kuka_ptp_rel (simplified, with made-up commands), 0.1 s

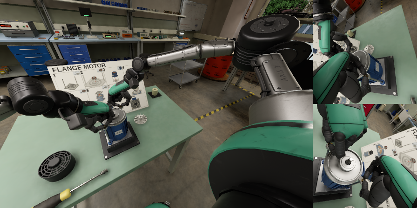R joints -45 134 44 102 130 -36 -28, 525 -133 161, -2 -1 -100, 52 85 -2, 0, tips 15 35 106, 19 55 107, 7 44 67, -10 40 60, -21 39 54. L joints 85 34 -75 113 74 -66 14, 438 -44 161, 1 1 -100, -44 90 1, 0, tips 17 -35 106, 19 -56 107, 7 -43 68, -10 -40 60, -21 -39 54. Torso joints 230. Base. Head -33 32. Camera 137 -49 491, 62 -47 -63, -55 -83 8

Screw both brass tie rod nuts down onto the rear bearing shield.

R: PTP_REL {A1 3.57, A2 3.36, A3 -4.42, A4 1.85, A5 -2.62, A6 3.87, A7 9.58}
R: SET_middle({middle_x 0.0, middle_y 0.0, middle_z -1.8})
R: SET_ring({ring_x 0.1, ring_y 0.9, ring_z -1.5})
R: SET_little({little_x -0.3, little_y 0.8, little_z -1.0})
L: PTP_REL {A1 -0.49, A2 -0.64, A3 0.74, A4 -2.15, A5 4.11, A6 -0.64, A7 -7.87}
L: SET_middle({middle_x 0.0, middle_y -0.1, middle_z -1.8})
L: SET_ring({ring_x 0.1, ring_y -0.1, ring_z -1.6})
L: SET_little({little_x 0.6, little_y -0.1, little_z -1.3})
